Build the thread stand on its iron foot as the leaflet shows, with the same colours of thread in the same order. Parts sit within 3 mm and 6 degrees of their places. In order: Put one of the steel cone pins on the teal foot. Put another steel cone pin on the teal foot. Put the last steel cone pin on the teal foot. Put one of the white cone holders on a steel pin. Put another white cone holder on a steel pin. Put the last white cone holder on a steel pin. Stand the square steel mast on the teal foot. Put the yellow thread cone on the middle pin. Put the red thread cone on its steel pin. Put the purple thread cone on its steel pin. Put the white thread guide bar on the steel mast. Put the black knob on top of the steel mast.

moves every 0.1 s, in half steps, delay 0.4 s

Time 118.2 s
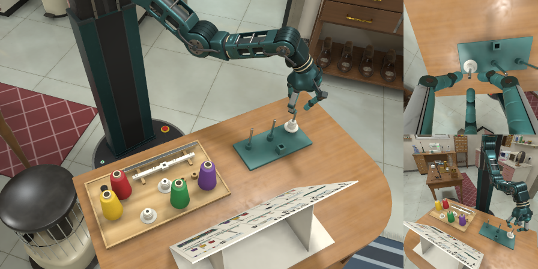C550 R584700446506600494401507516031t500474651i520511651m480512650e507664480

R402482451476498478500
R401492450476500479500
R401500448479500481500
R401504448483500485500
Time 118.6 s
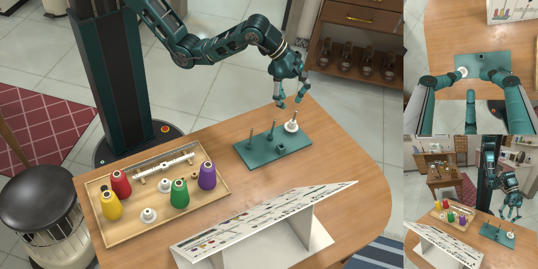C550 R570689439524594476405527512040t500471652i524514652m476514652e496677482

R401510448487500490500
R403514447493500494500
R403518449
R405522448503498503500
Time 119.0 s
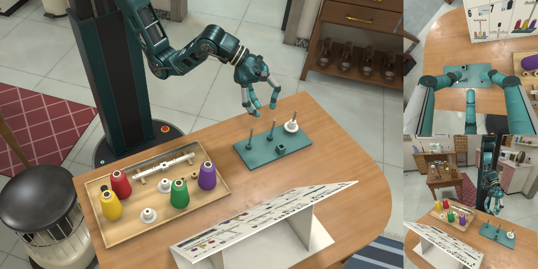C550 R548687428538584461410544506040t500471652i525514652m476514652e477690483

R405526448507498508500
R408530449512500514500
R410534450517500519500
R410538450522500521500
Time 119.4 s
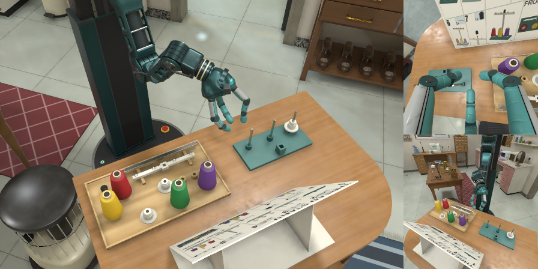C550 R527690416542581458412547503040t500471652i525514652m476514652e462695484

R412544450524500522500
R417548452526500526500
R423554456527500528500
R432558461526500526500
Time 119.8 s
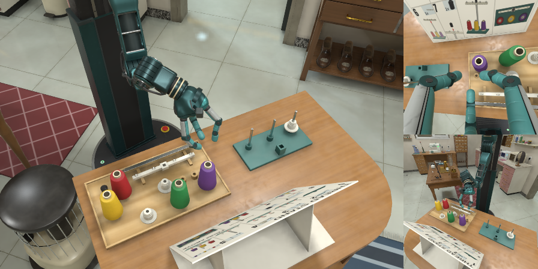C550 R506697406533588467407537507040t500471652i525514652m476514652e456694477

R443564467523500525500
R458562476520500522500
R478552488513500516500
R491534495508500510500
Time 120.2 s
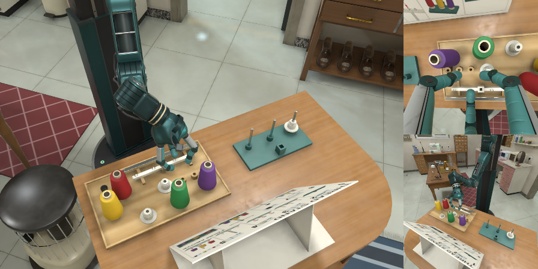C550 R488709396515598486402517512040t500471652i525514652m476514652e452687465

hold
R500502500
hold
hold
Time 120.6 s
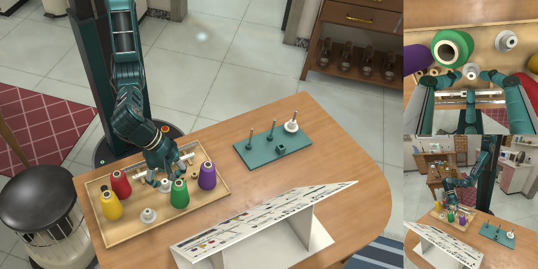C550 R480720392502600499401502513040t500471652i525514652m476514652e452682457

R502514499
R502528499498500501500
R501534502
R500532500t500503500i498499500m502499500
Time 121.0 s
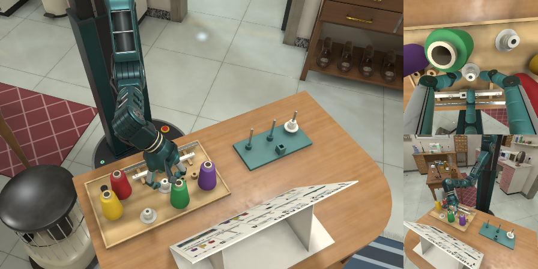C550 R479722392500600500401500513040t500471652i525514652m476514652e452682457

R500524500t500505500i496498500m504498500
R500512500
R500506500t500505500i496498500m504498500
R500502500t500505500i496498500m504498500
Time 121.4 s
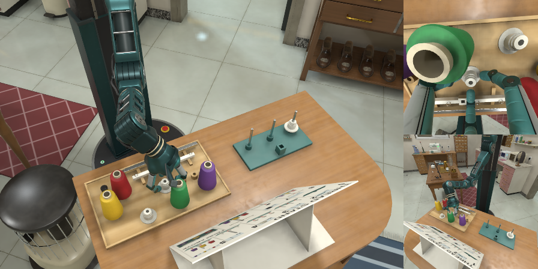C550 R480728392500600500401500513040t500471652i525514652m476514652e452683458

Rt500505500i496498500m504498500
Rt500505500i496498500m504498500
Rt500501500i499500500m501500500
Rt500506497i492496496m507496496
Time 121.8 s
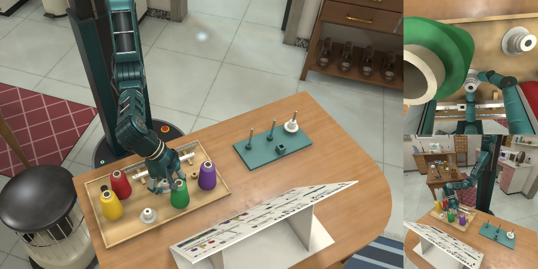C550 R480731392500600500401500513030t500477652i521512652m480512652e452683458

R500496500t500512494i485491492m515491492
R500480500t500516492i480488488m520489488
R501458502
R510440509m518490490
R521428515
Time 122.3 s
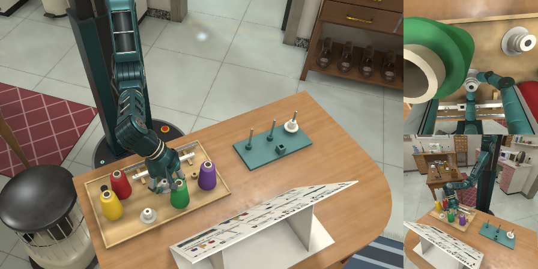C550 R480730392500600500401500513025t500481653i519511653m482510652e452683459

R539428527
R556432537
R570444545503496501500
R578452548503492501500
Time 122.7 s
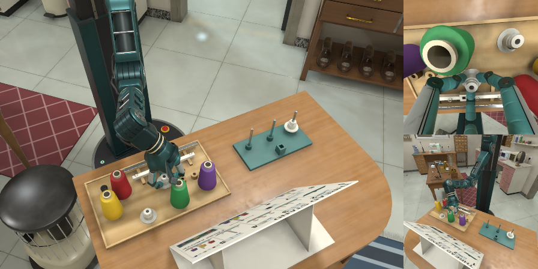C550 R480724392500600499401500513022t500482652i518510652m484509651e452683458

R581460551500492500500
R584466552500492500500
R586472551502490499500
R589474548502488499500
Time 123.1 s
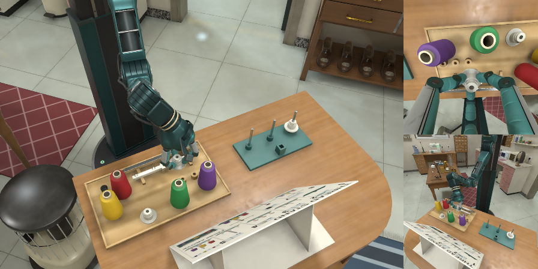C550 R490709399500600499401500513022t500482652i518510652m484509651e459682458

R591478547500488500500
R591482547500488500500
R591484547499490498500
R593488546499490498500
